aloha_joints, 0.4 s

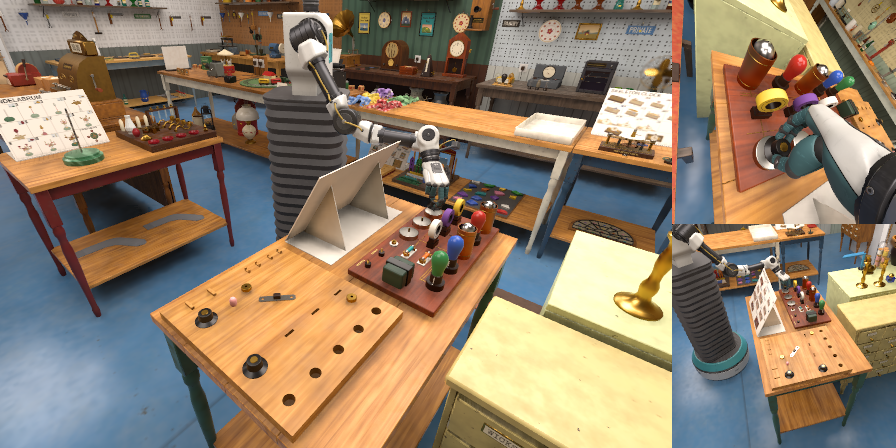R joints 27 16 58 -20 -70 69, 524 -468 53, 0 0 -100, 34 -94 0, 22, tips 15 26 124, 24 63 126, 6 65 125, -10 43 56, -22 42 51. Torso joints 445. Base. Camera 335 -1573 597, -12 85 -51, 99 15 1
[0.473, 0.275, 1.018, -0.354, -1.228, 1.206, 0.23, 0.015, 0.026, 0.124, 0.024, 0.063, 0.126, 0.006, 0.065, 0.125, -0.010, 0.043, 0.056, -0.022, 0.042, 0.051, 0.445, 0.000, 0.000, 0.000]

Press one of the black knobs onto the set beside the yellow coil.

[0.481, 0.270, 1.000, -0.361, -1.217, 1.211, 0.08, 0.016, 0.041, 0.120, 0.022, 0.054, 0.123, 0.006, 0.059, 0.123, -0.010, 0.043, 0.056, -0.021, 0.041, 0.051, 0.445, 0.000, 0.000, 0.000]
